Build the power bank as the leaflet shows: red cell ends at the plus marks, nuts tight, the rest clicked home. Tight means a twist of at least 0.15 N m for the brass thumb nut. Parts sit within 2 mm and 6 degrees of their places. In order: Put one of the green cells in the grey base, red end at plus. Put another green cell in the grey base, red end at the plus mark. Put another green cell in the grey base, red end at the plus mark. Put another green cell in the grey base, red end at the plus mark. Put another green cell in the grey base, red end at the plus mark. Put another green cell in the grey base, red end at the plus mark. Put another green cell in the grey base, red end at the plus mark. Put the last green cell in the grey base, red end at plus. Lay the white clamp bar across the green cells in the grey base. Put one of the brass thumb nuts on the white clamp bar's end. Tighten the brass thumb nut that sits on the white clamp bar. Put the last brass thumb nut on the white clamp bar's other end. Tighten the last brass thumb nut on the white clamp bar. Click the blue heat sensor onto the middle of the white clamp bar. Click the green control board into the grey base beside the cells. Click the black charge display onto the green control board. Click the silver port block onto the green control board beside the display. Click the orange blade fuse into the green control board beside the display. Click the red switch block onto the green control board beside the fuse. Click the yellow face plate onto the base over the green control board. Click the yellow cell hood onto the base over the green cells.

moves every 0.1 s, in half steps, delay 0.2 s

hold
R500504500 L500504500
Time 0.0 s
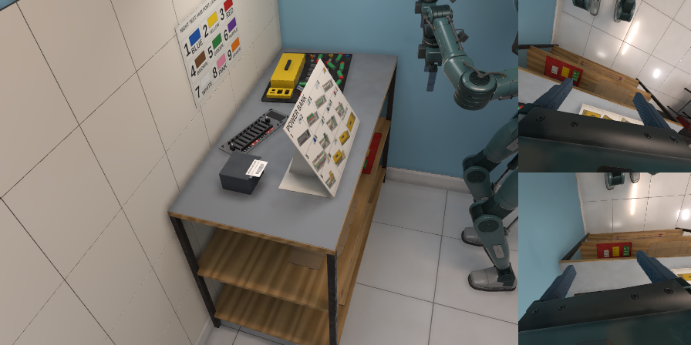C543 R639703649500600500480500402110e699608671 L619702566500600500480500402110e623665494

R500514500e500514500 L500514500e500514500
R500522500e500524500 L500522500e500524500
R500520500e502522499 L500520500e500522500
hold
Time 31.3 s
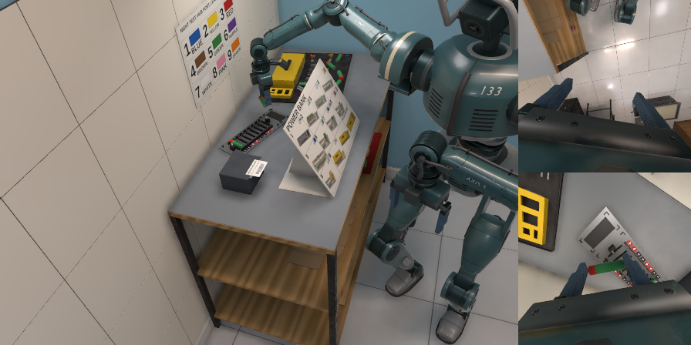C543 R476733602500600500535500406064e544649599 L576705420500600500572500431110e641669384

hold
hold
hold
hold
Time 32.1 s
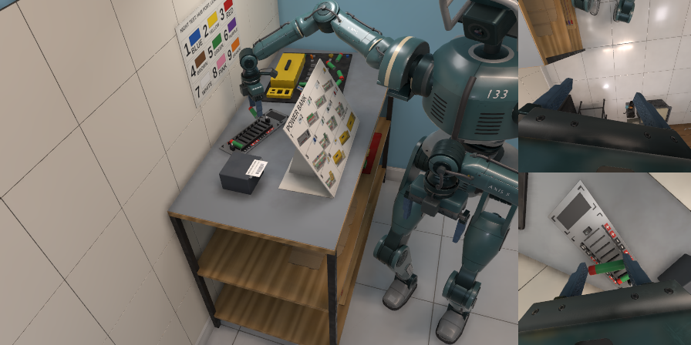C543 R472733593500600500539500408064e541649596 L579705416500600500575500434110e644669384

R450518444500462500500
R439526438500452500500
R441540445500454500500
R453552462500462500500
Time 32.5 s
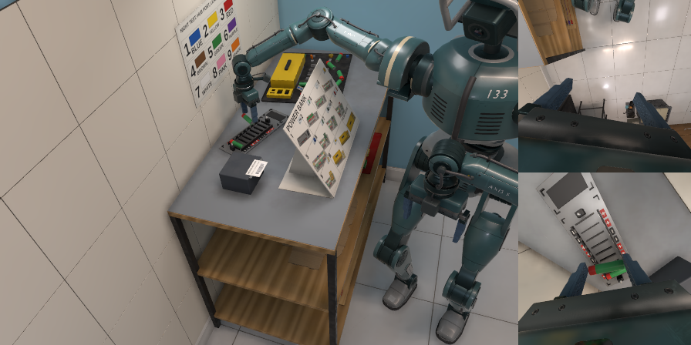C543 R462736583500600500561500421064e533657591 L579705416500600500575500434110e644669384

R474554481500478503500
R491548495
R499528502
R502510501500500500500
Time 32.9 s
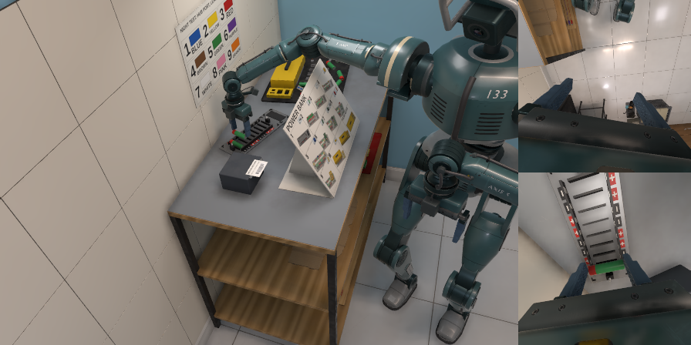C543 R456747577500600500574500433064e526665584 L579705416500600500575500434110e644669384

hold
hold
hold
hold
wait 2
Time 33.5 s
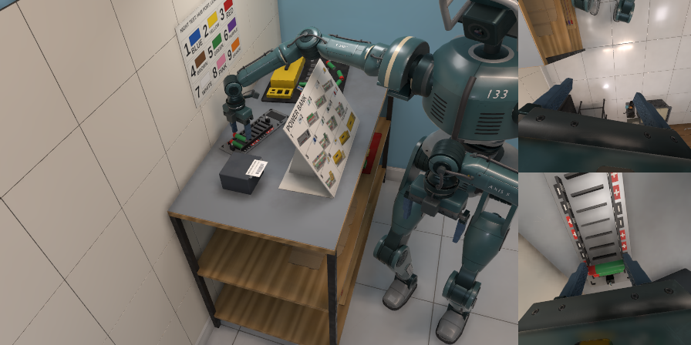C543 R456748578500600500574500433064e525665584 L579705416500600500575500434110e644669384

hold
R500504503
R500508503
R500508500
R500506500
R500504500
R500504500
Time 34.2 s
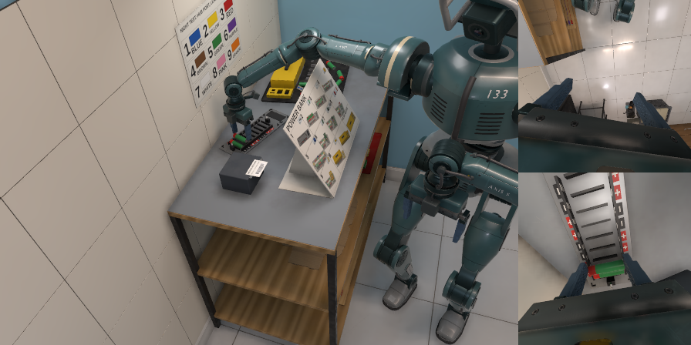C543 R456750578500600500574500433064e525666584 L579705416500600500575500434110e644669384

R500506500
hold
R500502500
hold
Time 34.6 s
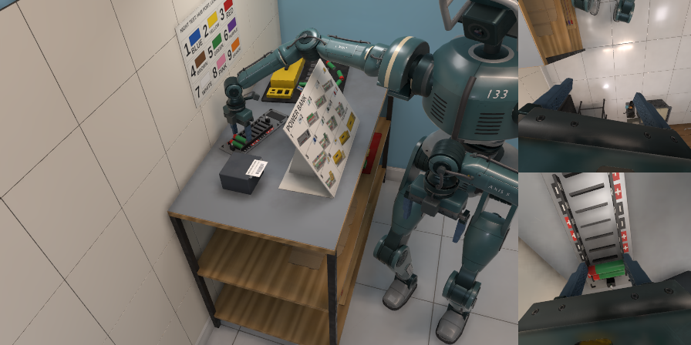C543 R456751578500600500574500433064e525666583 L579705416500600500575500434110e644669384

hold
R500506500
R500512500
R500512500
R500508500
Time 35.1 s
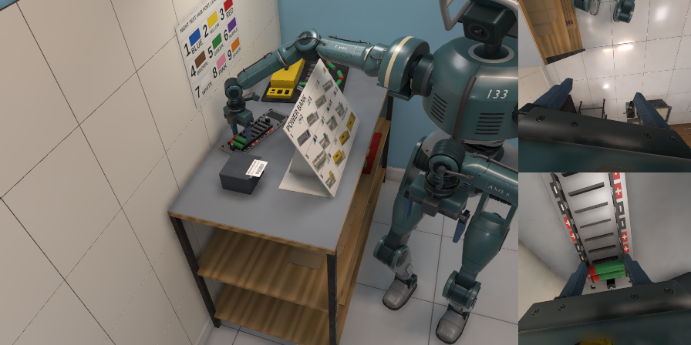C543 R456752578500600500574500433064e525667583 L579705416500600500575500434110e644669384

hold
R500502500500500500514
R500500500500500500507
hold
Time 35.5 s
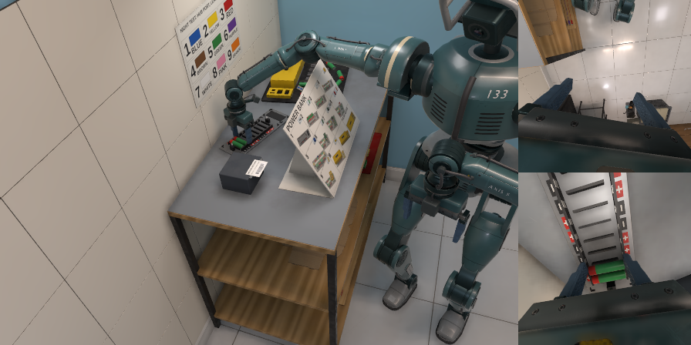C543 R456753578500600500574500433068e524667583 L579705416500600500575500434110e644669384

hold
R500494500
R500470500
R502446504
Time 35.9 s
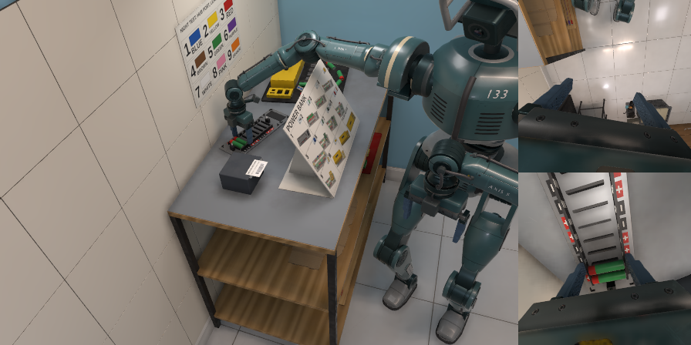C543 R456753578500600500574500433071e524667583 L579705416500600500575500434110e644669384

R512432520500508500500
R524438540500518500500
R531464551498524499500
R529490549498524499500
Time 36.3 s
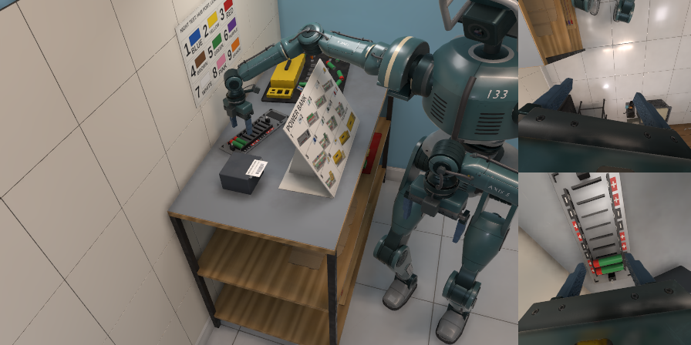C543 R458740582500600500570500429071e529660588 L580705416500600500575500434110e644669384

R519502531500514500500
hold
R500500500
hold
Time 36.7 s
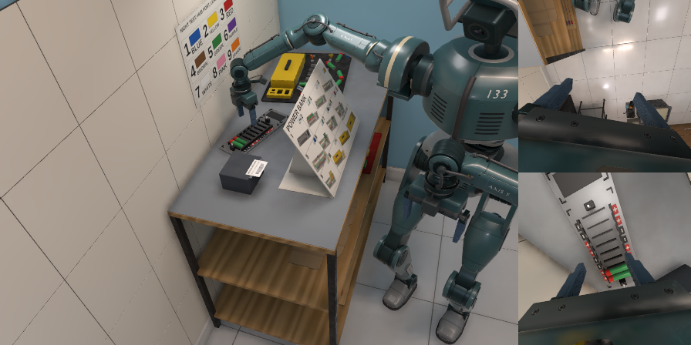C543 R463739589500600500562500421071e533656590 L580705416500600500575500434110e644669384

B500500499
B500500490
B500500473
B500500455
B500500444
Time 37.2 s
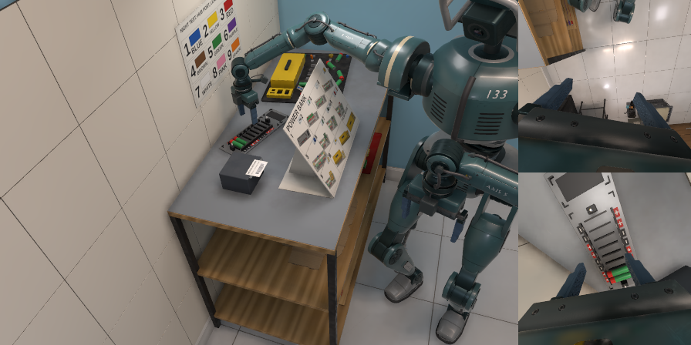C543 R466739595500600500559500419071e535656594 L576705418500600500573500432110e640669383

B499500439
B499501442
B500501452
B500500469
